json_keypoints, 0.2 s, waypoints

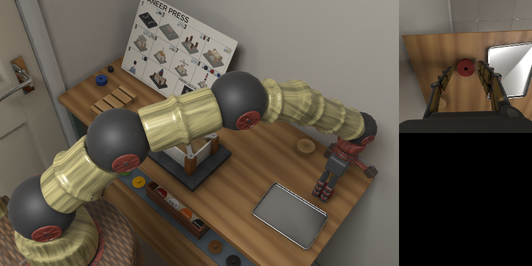R 702 -344 39, 0 1 -100, -100 -3 0, 68. Base. Camera -51 -472 1081, 47 41 -78, 68 -73 3
{"arm": {"points": [702.2, -345.4, 159.0, 746.2, -343.0, 38.9, 657.8, -345.3, 39.0]}, "base": [0.0, 0.0, 0.000]}

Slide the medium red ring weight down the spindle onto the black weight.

{"arm": {"points": [702.0, -344.0, 145.5, 732.4, -342.9, 25.4, 671.0, -344.5, 25.6]}}
